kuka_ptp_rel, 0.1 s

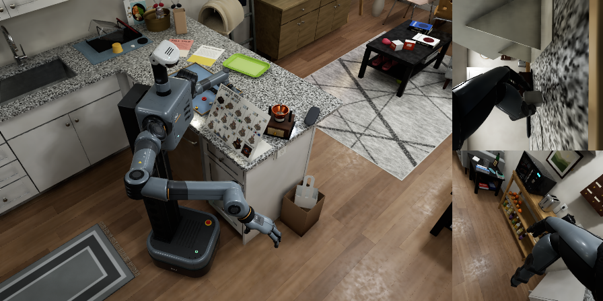R joints 52 93 -52 98 86 -51 20, 628 -446 314, 0 0 -100, 100 7 0, 96, tips 16 -13 122, 29 106 123, 6 107 124, -18 107 121. L joints -22 32 56 68 107 -92 -149, 260 631 41, 79 11 -60, -32 91 -26, 13, tips 16 -26 123, 25 -66 124, 6 -45 63, -13 -42 57. Torso joints 841. Base. Camera 739 -1152 1494, -23 66 -71, 95 30 -2

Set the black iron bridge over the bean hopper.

R: PTP_REL {A1 0.04, A2 -0.09, A3 -0.01, A4 -0.06, A5 -0.05, A6 -0.05, A7 0.01}
L: PTP_REL {A1 0.21, A2 0.00, A3 -0.13, A4 -0.43, A5 -0.16, A6 0.03, A7 -0.32}
L: GRIP(0.0)
L: SET_thumb({thumb_x 1.7, thumb_y -4.7, thumb_z -2.5})
L: SET_index({index_x 0.0, index_y 3.5, index_z -1.2})
L: SET_ring({ring_x -0.2, ring_y -1.4, ring_z -0.3})
